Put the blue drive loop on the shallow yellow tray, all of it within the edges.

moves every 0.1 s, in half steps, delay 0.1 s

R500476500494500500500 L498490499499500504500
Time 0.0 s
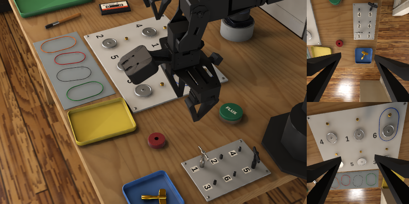C543 R499640492500600502534502406066 L516628386501600500533500406066

R496476505 L498494508
R493476515 L497500522499500504495
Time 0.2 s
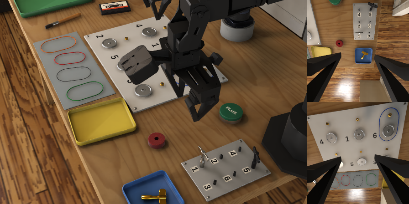C543 R499641492500600502534502406066 L516628386501600500533500406066

R487466529 L499508544
R480456544 L502514566499500504491
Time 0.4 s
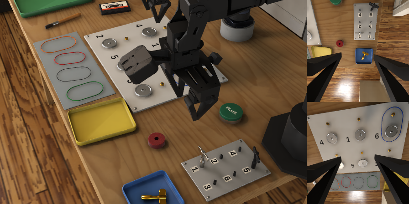C543 R499643493500600504534503406066 L516629388502600500534500406062

R471460560 L507520590498500506500
R464466575 L509524610498498508495
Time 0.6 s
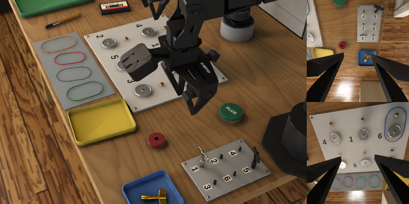C543 R498642497500600503534503406066 L516631393502600500535499406055

R459472584 L514530624
R457472589 L514534628498500508495
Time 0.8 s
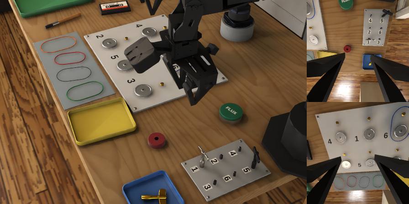C543 R495642503500600503534503406066 L517634402501600500536499407051

R460470586 L514536630
R467470578 L513536632498500506495
